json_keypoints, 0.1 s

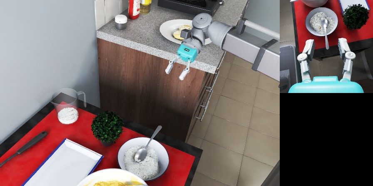R -32 -627 279, 82 -14 -56, -17 -99 0, 40. Camera 639 -465 766, -70 -29 -65, -44 90 7
{"arm": {"points": [-129.7, -610.1, 345.9, -26.7, -597.4, 278.6, -36.7, -656.4, 278.9]}}

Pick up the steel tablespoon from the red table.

{"arm": {"points": [-130.2, -609.9, 317.7, -25.9, -597.5, 252.4, -35.8, -656.4, 252.7]}}
